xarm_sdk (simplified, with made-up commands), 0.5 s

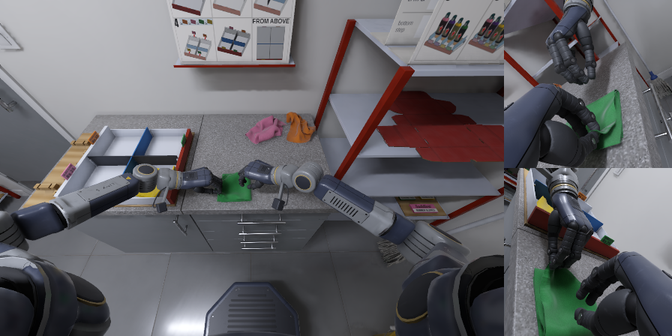R 467 19 78, 17 33 -93, 44 82 37, 9, tips 15 35 125, 24 58 126, 7 59 125, -10 40 66, -21 39 60. L 463 132 38, 11 -43 -89, -23 86 -45, 0, tips 17 -45 122, 24 -56 124, 5 -53 123, -10 -43 56, -22 -41 51. Base. Head 0 52. Camera 109 1 634, 61 0 -79, 0 -100 0
right.set_servo_cartesian([467.4, 18.6, 77.6, 158.0, -0.3, 151.9])
right.set_gripper_position(77)
right.move_thumb(15.2, 35.0, 124.5)
right.move_index(23.7, 58.5, 125.6)
right.move_middle(6.5, 58.8, 125.5)
right.move_ring(-9.8, 40.4, 66.2)
right.move_little(-21.3, 39.1, 59.7)
left.set_servo_cartesian([463.5, 132.3, 37.8, -153.5, -0.2, -165.1])
left.set_gripper_position(0)
left.move_thumb(17.0, -45.1, 121.5)
left.move_index(23.7, -56.1, 124.0)
left.move_middle(5.2, -53.1, 122.9)
left.move_ring(-10.1, -42.6, 55.7)
left.move_little(-21.8, -41.4, 50.7)
base.move(0.0, 0.0, 0.0)
head.move(0.0, 52.0)

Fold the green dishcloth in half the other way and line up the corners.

right.set_servo_cartesian([467.5, 18.6, 77.6, 158.0, -0.3, 151.9])
right.move_thumb(14.6, 34.5, 124.7)
right.move_index(23.6, 57.7, 125.6)
right.move_middle(6.5, 58.0, 125.6)
right.move_ring(-9.9, 40.7, 66.0)
right.move_little(-21.0, 39.3, 59.5)
left.set_servo_cartesian([461.0, 110.1, 43.9, -152.9, -0.1, -162.1])
left.move_thumb(17.0, -56.1, 116.5)
left.move_index(22.4, -49.7, 121.8)
left.move_middle(5.2, -49.1, 120.8)
left.move_ring(-10.7, -42.0, 56.0)
left.move_little(-21.4, -41.4, 50.7)
